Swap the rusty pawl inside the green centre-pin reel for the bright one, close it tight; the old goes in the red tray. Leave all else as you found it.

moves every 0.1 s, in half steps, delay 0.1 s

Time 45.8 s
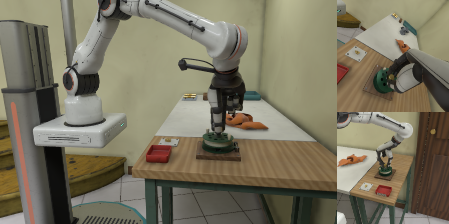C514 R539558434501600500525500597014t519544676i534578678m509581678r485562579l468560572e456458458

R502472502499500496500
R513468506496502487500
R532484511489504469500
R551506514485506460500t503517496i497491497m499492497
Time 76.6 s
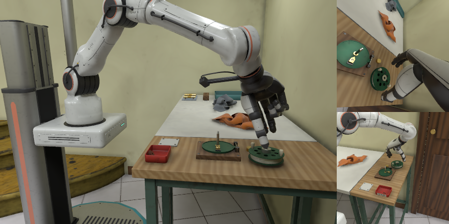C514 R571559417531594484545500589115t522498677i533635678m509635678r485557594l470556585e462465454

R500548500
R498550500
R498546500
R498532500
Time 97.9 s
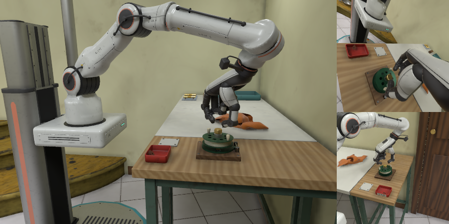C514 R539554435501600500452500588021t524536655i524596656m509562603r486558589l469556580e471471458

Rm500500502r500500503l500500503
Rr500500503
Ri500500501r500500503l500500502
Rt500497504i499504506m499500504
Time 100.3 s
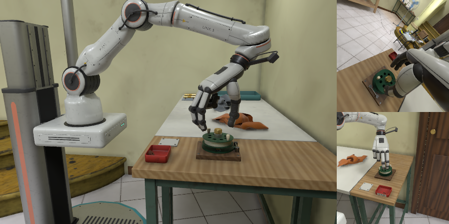C514 R538554434501600501410501457070t522523677i534615678m509614678r486557594l470555585e469461478

R500496502498398500500t500508500i500488500m500488500
R498496502498400500500t500508500i500488500m500488500
R498498502498402498500t500509500i500487500m500488500
R498498502498404498500t500509500i500488500m500489500
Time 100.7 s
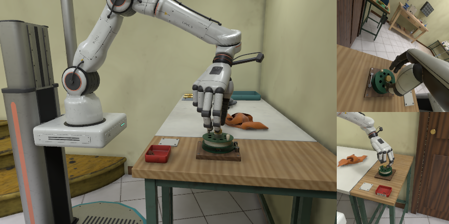C514 R539554434500600501465501406045t522533677i534600678m509599678r486557594l470555585e453447485

R498496502500408498500t500509500i500494500m500495500
R498496502500408498500t500503500i500496500m500496500
R498498502499410496500t500503500
R496498503499418496500t500502499i500496499m500497499r500500499l500500499
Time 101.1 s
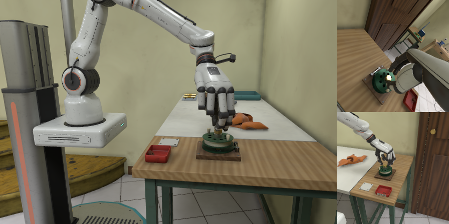C514 R539554434499600500534500406031t522540677i534592678m509592678r486557594l470555585e436439486

R496496503501428496500t500502500i500499500m500499500r500499500l500500499
R498498502501438496500l500500499
R498498500501450496500l500500501
R498500500502460498500l500500501
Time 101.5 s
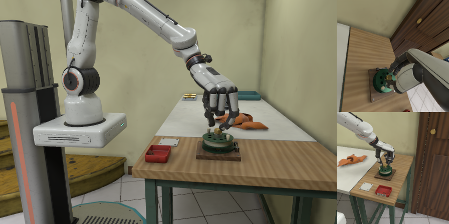C514 R539554434500600500574500433028t522542677i534591678m509591678r486557594l470555584e428437486

R498500498502468498500
R498500498500474498500r500501500
R498500498500476498500
R498500500502478498500
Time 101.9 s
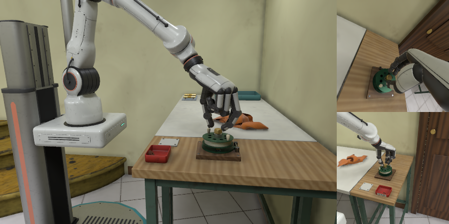C514 R539554434500600499587499451028t522542677i534591678m509591678r486557594l470555585e427437485

R498500500502478498500
R498500500502478498500
R498500500502478500500
R498502500500476500500
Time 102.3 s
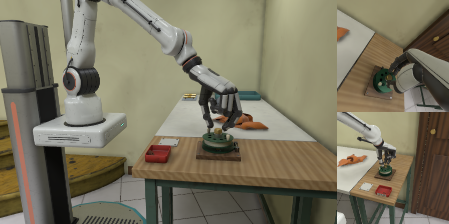C514 R539554434501600500594499467028t522542677i534591678m509591678r486557594l470556585e427437483

R500502500500472500500
R500500500502468500500
R500500500502464500500
R498502500502458500500
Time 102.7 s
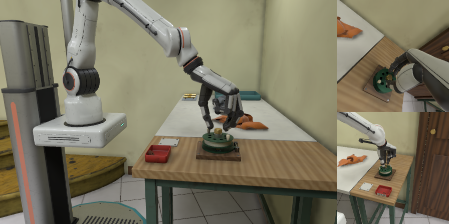C514 R539555434500600499600500491028t522542677i534591678m509591678r486557594l470556585e430438480

R498502500502450498500
R498504500502440498500
R498504500502434500500
R498506500502432502500
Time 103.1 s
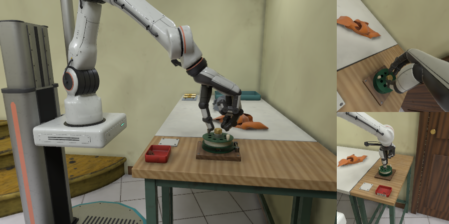C514 R539556434502600499594499535028t522542677i534591678m509591678r486557594l470556585e436442473

R496506499502440502500
R496504501502462502500
R496500501502486502500
hold
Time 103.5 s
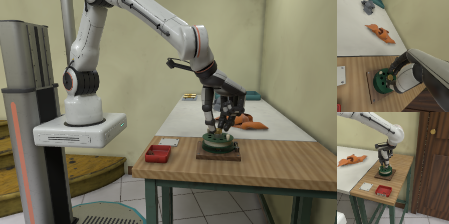C514 R539557434501600500579499561028t522542677i534591678m509591678r486557594l470556585e442446467

hold
R498506498t500502500i500497500m500498500
R500512498t500505500i500494500m500495500
R500510500i500494500
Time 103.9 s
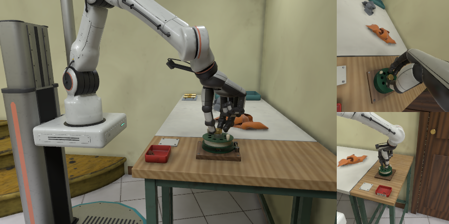C514 R539558434501600500580499561024t522543677i534589678m509589678r486557594l470556585e443446466

R498502500500502500500t499501500i500493500m500495500
Rt499499500i500494500m500495500
R498500502500504500500i500493500m500495500
Rt500502500i500497499m500499500
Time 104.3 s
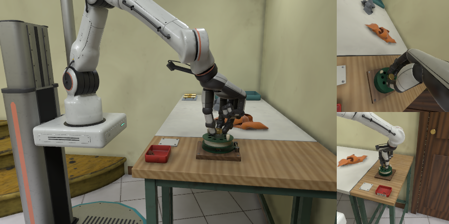C514 R539559434501600500581499559018t521543677i534582679m509583678r486557594l470556585e443446466

R498498500500504500500t501514497i498494498m500496498r500500498l500500498
R498498498500506500500t503526492i497490495m499492495r500500496l501500496
R498498500500510498500t504533488i497485494m499487493
R498498500498530498500r500500496l501501496
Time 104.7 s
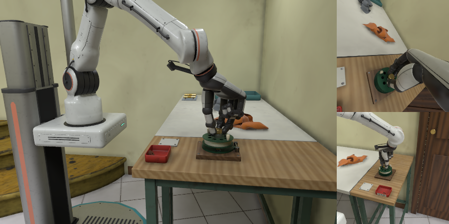C514 R539559434501600501584499555014t521546677i534581678m508582677r486557591l470556582e442446467

R500498500498550500500i497484494m500487494r499500496l501501496
R500498500500562500500r499500496
R498498500500568498500m499486494r500501496l500501497
R498498500498564498500r500501496l500501497
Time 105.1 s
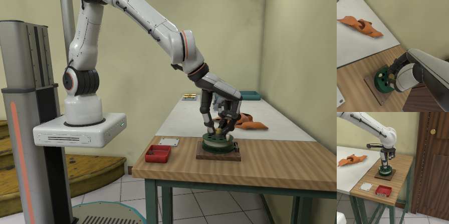C514 R539559434501600501599499513013t521547676i535580678m509583677r486557586l470557578e434441475

R498498500496552501500
R498498498496544501500r500501496l500501497
R498498498498536500500
R498498498498530500500
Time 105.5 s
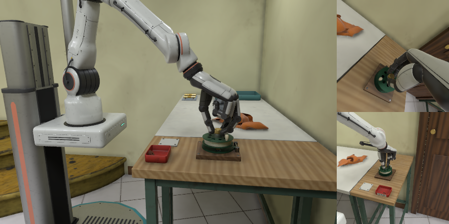C514 R539559434501600501597499477013t522547676i535581678m508582677r486558582l469558574e430438480

R498498498498526500500i496483494r499502498l500501498
R498498498498522500500
R498498498500520500500
R498498498500520500500
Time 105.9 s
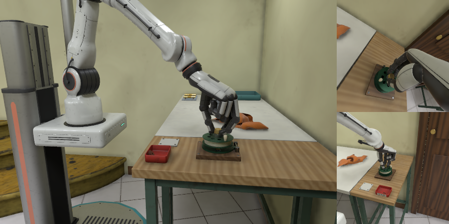C514 R539559434501600500592499460013t522547676i535581678m508582677r486560580l469559572e429438482

R498498498498520500500
R498498498498520500500
R498498500500520502500
R498498498500522502500
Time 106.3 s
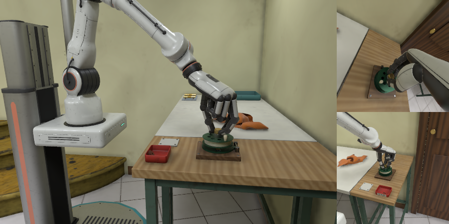C514 R539559434501600500584499446013t522547676i535580678m508582677r486560580l469559572e429438484

R498500498500526502500
R496500499500532500500
R496500499500538500500
R496500499498550502500
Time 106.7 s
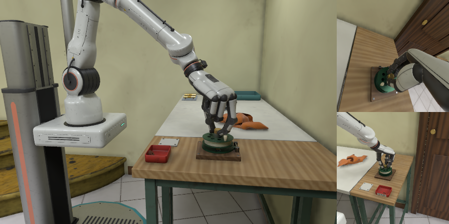C514 R539559434502600501569499428013t522547676i535581679m508582677r486560580l469559572e430438485

R496500499498564502500
R496500499498576502500
R496500499500584502500
R496500499500588502500t502531489i495482493m500488495r500501499
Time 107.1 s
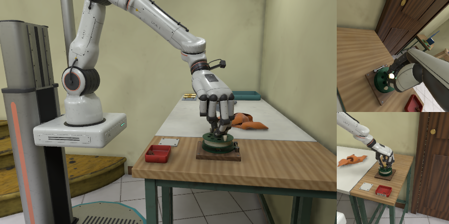C514 R539559434502600500520499402013t523547676i535581679m508581677r486560580l469559572e440441486

R496500499501592504500
R496500499501594504500
R494500499503596504500
R494500499503598504500
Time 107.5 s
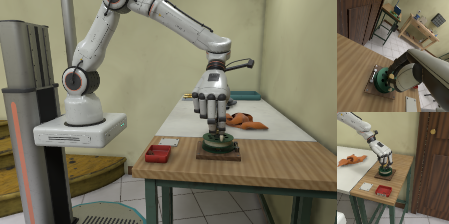C514 R539559434502600499450500414013t522546677i535580678m509581677r486561579l469559572e458450484

R494500499502600502500
R494500501502602502500
R494500501504604501500
R496500501504604499500
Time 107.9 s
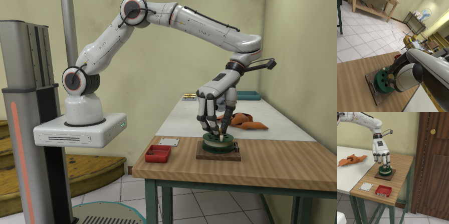C514 R539559434500600498403500474013t522546677i535580678m509581677r486561579l469559572e473465476

R496500501504606499500
R496498503506602499500
R496498503506598497500i496485494
R496498503504590497500
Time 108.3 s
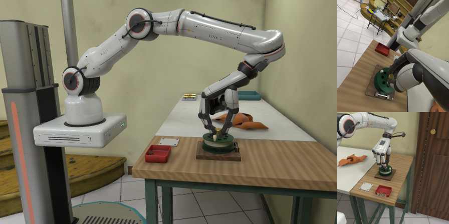C514 R538560434500600499414500551013t521545677i534579678m509581677r486561579l469559572e476475464

R496498503504578497500
R498498502504570497500
R498498502503560495500
R498498502503538495500
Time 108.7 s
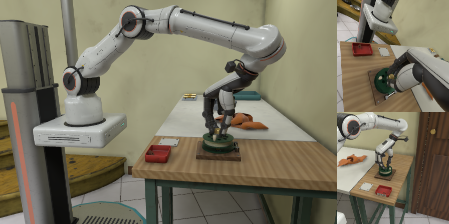C514 R538560434499600499453500588013t520546677i534579678m509581678r486561579l469559572e471473458

hold
hold
Rt505528490i497488495m499490495
R496496503502496498500t502512497i499495498m500496498
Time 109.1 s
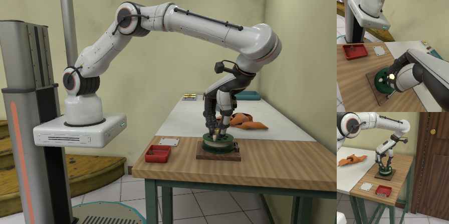C514 R538560434499600500459500591013t519546677i534579678m509582678r486561579l469559572e470471457

R496492503502490498500t500499500i500501500m500501500
R498486502500484498500t500499500
R498484502500474498500t500499500i500502500m500502500
R498488500500464498500t500500499i500503500m500502500
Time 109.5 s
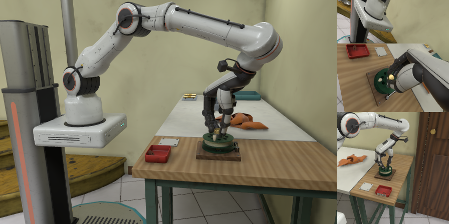C514 R538557435500600500448500585018t519542677i534580678m509583678r486561579l469559572e471472458

R498496500500454500500t500497499i500505500m500505500r500500501l500500501
R500500500500444500500t501495499i500510500m500507500r500499502l500499502
R500502500500430500500t502497500r500497509l501497508
R500502500500418502500t502501500r500498506l501498505
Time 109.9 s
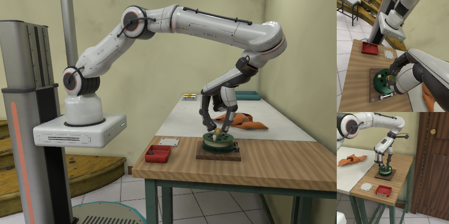C514 R538557434501600501417501556030t520538676i534589678m509590678r486559582l469558575e475474463

R498500500498408502500i499502500r500499504l501498508
R498500500498402500500r500498505l501499506
R498498500498396500500t500501500
R500498498498396500500r500498504
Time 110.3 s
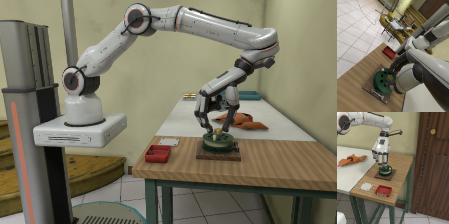C514 R538557434501600501401501486029t521541676i533591678m509591678r486556590l470556583e473467473

R500498500498400500500r500500503
R500498500498398500500l500500501
R500498500498400500500r500501502
R500496502498404498500
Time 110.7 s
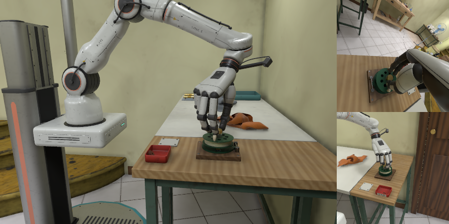C514 R539557434500600501438501421029t521541676i533591678m509591678r486556593l469556585e461453482

R500498502500406498500
R498498502500406498500
R498498502500408498500
R498496502500412498500
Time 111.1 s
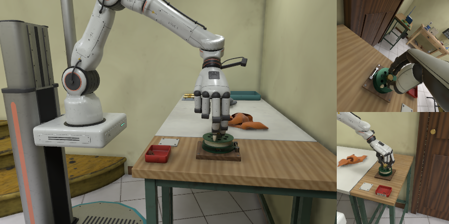C514 R539557434500600500505500400028t521541676i533591678m509591678r486557594l469556585e444442486

R498498502499414496500
R498498502501416496500
R496498503501428496500
R498496502501442496500
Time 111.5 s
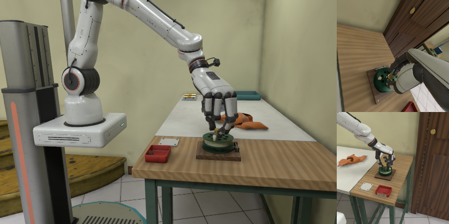C514 R539557434499600500562500422028t521541676i533591678m509591678r486557594l469556585e431438486

R498496500501454496500
R500496498501464496500
R500496498500472498500
R500496498500476498500
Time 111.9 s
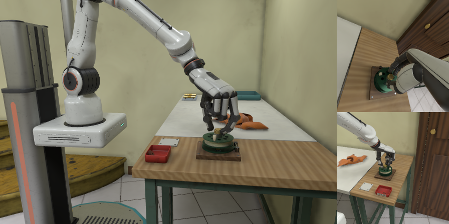C514 R539557434500600499582500443028t521541676i533591678m509591678r486557594l469556585e429437484

R500496498502478498500
R500496498502480498500
R500498500500480498500
R498498500500480498500
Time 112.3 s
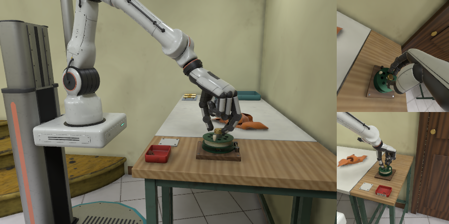C514 R539557434500600499591499458028t521541676i533591678m509591678r486557594l469556585e428437483

R498498500502480500500
R498498498502480500500
R498498500500476500500
R498498500500472498500
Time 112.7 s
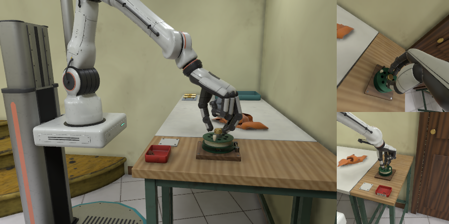C514 R539557434500600499596500473028t521541676i533591678m509591678r486557594l469556585e429438482

R500498500502468498500
R500500500502464500500
R498500498500456500500
R498498498500448500500
